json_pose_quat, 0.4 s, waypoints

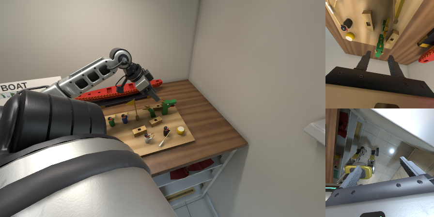R 279 -210 405, 0 0 -100, 30 -95 0, 110. L 355 452 148, 51 -20 -84, 36 93 0, 49. Base. Head 52 42. Camera 92 66 480, 47 59 -66, 78 -62 0
{"right": {"position": [0.279, -0.210, 0.405], "rotation": [0.001, 0.989, 0.151, 0.000], "gripper": 0.110}, "left": {"position": [0.355, 0.452, 0.148], "rotation": [0.279, 0.174, 0.943, -0.052], "gripper": 0.049}, "base": [0.000, 0.000, 0.000], "head": [0.900, 0.726]}

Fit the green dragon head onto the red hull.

{"right": {"position": [0.280, -0.210, 0.404]}, "left": {"position": [0.397, 0.436, 0.080], "rotation": [0.295, 0.170, 0.939, -0.053]}}
